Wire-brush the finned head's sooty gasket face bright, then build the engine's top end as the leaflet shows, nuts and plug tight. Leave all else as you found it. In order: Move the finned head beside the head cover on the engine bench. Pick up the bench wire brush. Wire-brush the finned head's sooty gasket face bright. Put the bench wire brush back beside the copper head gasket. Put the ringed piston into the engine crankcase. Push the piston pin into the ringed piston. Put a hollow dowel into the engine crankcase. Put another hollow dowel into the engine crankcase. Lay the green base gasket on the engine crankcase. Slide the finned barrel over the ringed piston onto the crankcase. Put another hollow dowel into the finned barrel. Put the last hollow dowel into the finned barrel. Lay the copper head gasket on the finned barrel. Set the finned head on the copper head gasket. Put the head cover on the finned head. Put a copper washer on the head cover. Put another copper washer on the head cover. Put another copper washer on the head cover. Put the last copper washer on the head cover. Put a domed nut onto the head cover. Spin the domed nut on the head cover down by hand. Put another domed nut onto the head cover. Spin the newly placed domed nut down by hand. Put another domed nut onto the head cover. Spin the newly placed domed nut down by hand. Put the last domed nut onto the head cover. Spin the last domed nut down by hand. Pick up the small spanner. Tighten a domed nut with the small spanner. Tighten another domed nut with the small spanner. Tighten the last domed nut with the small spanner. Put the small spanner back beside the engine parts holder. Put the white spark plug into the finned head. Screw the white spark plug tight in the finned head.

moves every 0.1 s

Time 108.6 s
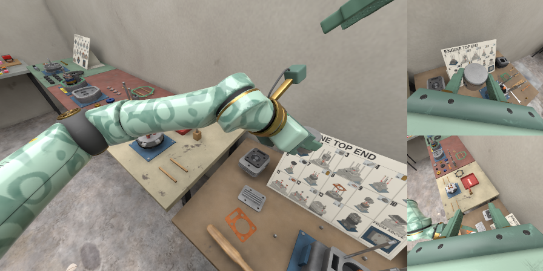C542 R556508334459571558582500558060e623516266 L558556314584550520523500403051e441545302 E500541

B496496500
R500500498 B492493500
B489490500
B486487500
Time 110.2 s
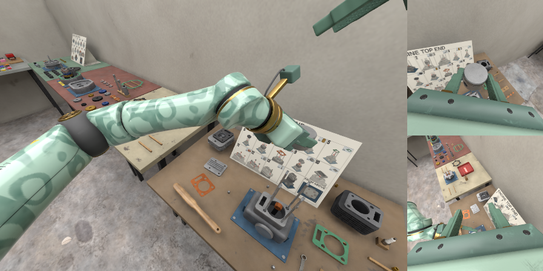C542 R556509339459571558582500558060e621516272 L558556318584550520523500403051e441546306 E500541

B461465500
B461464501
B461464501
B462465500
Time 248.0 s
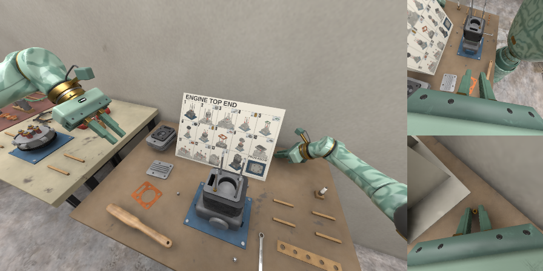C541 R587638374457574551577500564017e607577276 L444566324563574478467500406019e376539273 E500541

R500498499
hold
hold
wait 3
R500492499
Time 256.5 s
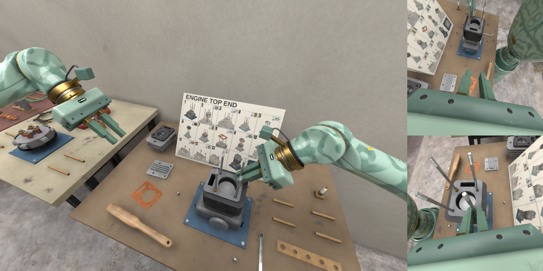C541 R524593311433574507510500600009e620566269 L444566324563574478467500406019e376540274 E500541

hold
hold
hold
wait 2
R501498500500500500510 L500510499501502501522
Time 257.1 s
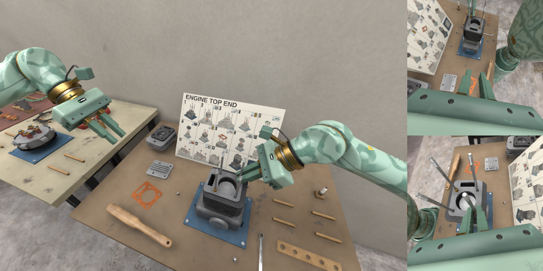C541 R524593311433574507510500600009e620566269 L444566324563574478466500406019e376539273 E500541

L500524499501504502540
L499542499502506503540
R501499499 L499555500502507503540
R506495498 L499562499502507503536
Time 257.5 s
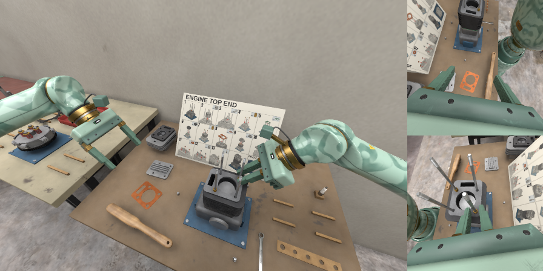C541 R524592311433574507510500600019e620565269 L444582324559577474459501409090e377545274 E500541

R514491498 L499563499502507503500
R521485498 L499563499502506503500
R527478501 L500562499501506503500
R533470510 L499554499501506503500
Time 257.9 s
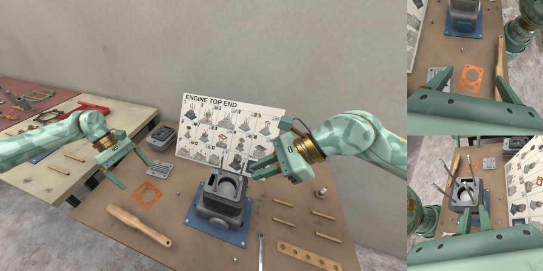C541 R534585312433574507510500600019e625560265 L443612324552580470449500414097e381554277 E500541

R536464520 L499547499502505503500
R537461526 L499537500502504502500
R535463527 L499529500501503502500
R529469523 L499520500500502501500
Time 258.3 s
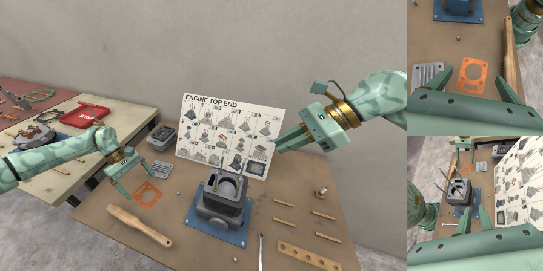C541 R549569323433574507510500600019e627552265 L443627324548581468445500417097e385560279 E500541

R522477517 L500513499500502501500
R513485510500500499500 L500509499
R507492505 L500505499
R502497502 L500502500
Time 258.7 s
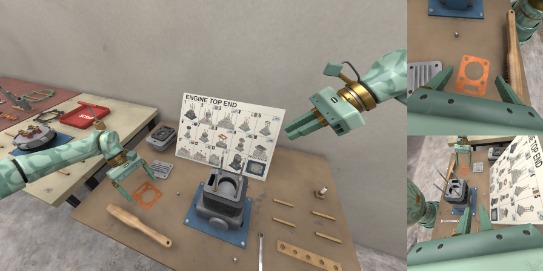C541 R554564327433574506509500600019e627549267 L443630324547582467443500418097e387562280 E500541

L500501500501500500500
hold
hold
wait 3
L500500499
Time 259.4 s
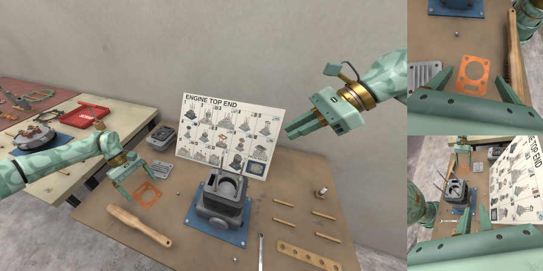C541 R554564327433574506509500600019e627549267 L443631324547582468443500418097e387562280 E500541

L501502499
L501504499
L502505499500501500500
L501505499
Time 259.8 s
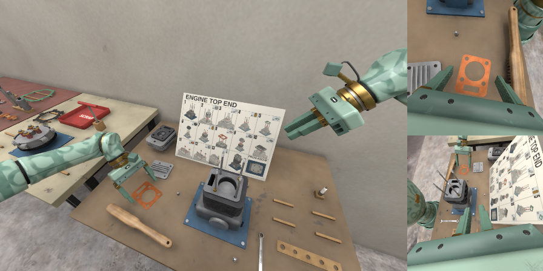C541 R554564327433574506509500600019e627549267 L444633324547582467443500418097e387563280 E500541

L501505498
L501504498500500501500
L501504499
L500504500
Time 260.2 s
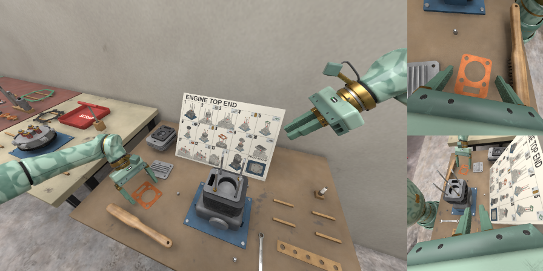C541 R554564327433574507509500600019e627549267 L444635324546582467443500418097e388564280 E500541

L500505499
L500504499
L500503500
L500502500
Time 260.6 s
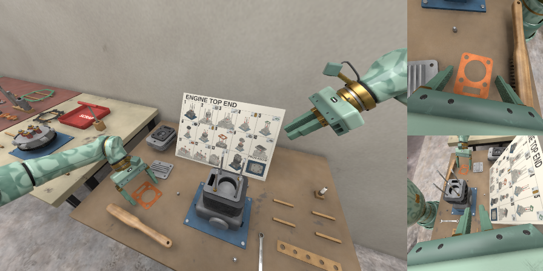C541 R554564327433574507509500600019e627549267 L444636324547582467443500418097e389565280 E500541

L500502500
L500502499
L500502499
L500503500
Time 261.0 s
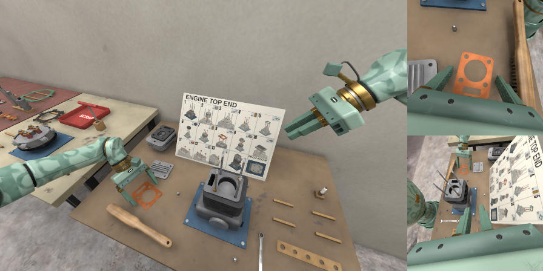C541 R554564327433574506509500600019e627549267 L444638323547582467443500418096e389565281 E500541

L500503500
L500499499
hold
hold
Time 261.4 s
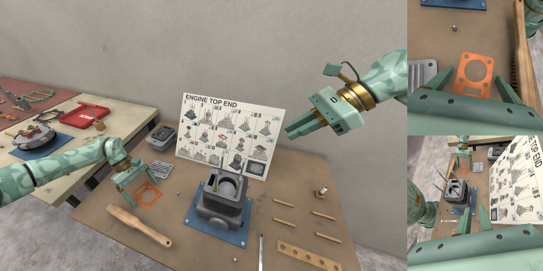C541 R554564327433574506509500600019e627549267 L444638323547582467443500418097e389566280 E500541

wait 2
L500500500
hold
L500501500
L500503500
L500505499
L500506499
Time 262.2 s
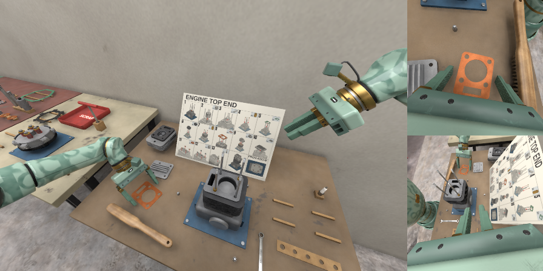C541 R554564327433574507509500600019e627549267 L444638324547582467443500418096e389566281 E500541

hold
L500505499500500500469
hold
hold
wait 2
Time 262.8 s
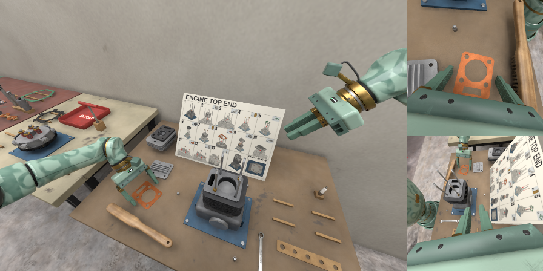C541 R554564327433574507509500600019e627549267 L444638324547582467443500418096e389566281 E500541

hold
hold
hold
hold
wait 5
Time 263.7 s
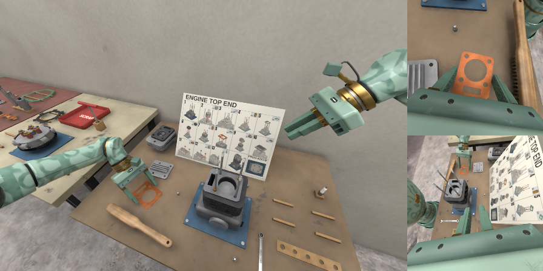C541 R554564327433574507509500600019e627549267 L444638324547582467443500418079e389566281 E500541

L500497499
L501489498
L507474498
L516463496500499500500
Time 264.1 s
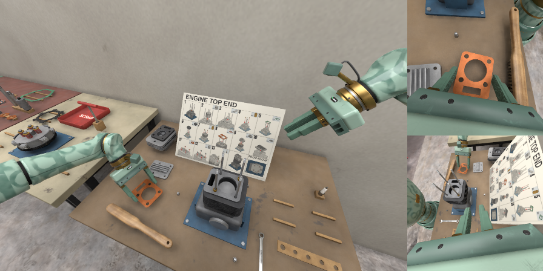C541 R554564327433574506509500600019e627549267 L446631323547582468443500418079e388564280 E500541

L528455493500497500500
L536451491499496500500
L539447491499496500500
L538445491500496500500
